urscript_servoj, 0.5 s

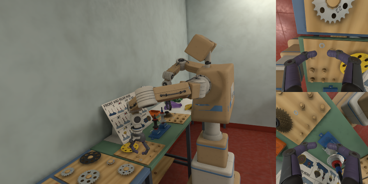R joints 111 13 -117 101 -65 15 46, 380 -146 940, 0 -1 -100, -65 76 0, 25, tips 0 -21 130, 0 20 130. L joints 99 60 -122 105 -64 -2 -43, 343 413 848, 1 -1 -100, 100 7 1, 25, tips 0 21 130, 0 -21 131. Torso joints 519. Base. Camera -198 1174 1426, 54 -81 -20, -84 -53 -11
servoj([1.9369, 0.2301, -2.0351, 1.7707, -1.1367, 0.2557, 0.8038]) # right
rq_move(205) # right
set_thumb([0.000, -0.021, 0.130]) # right
set_index([0.000, 0.020, 0.130]) # right
servoj([1.7298, 1.0427, -2.1289, 1.8257, -1.1217, -0.0413, -0.7447]) # left
rq_move(205) # left
set_thumb([0.000, 0.021, 0.130]) # left
set_index([0.000, -0.021, 0.131]) # left
set_torso([0.519])
set_base([0.000, 0.000, 0.0000])

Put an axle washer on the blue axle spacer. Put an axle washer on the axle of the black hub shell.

servoj([1.8129, 0.5175, -2.1416, 1.7586, -1.0879, 0.1049, 0.8073]) # right
set_index([0.000, 0.021, 0.130]) # right
servoj([1.7299, 1.0449, -2.1295, 1.8257, -1.1212, -0.0417, -0.7470]) # left
set_base([0.000, 0.000, -0.0001])
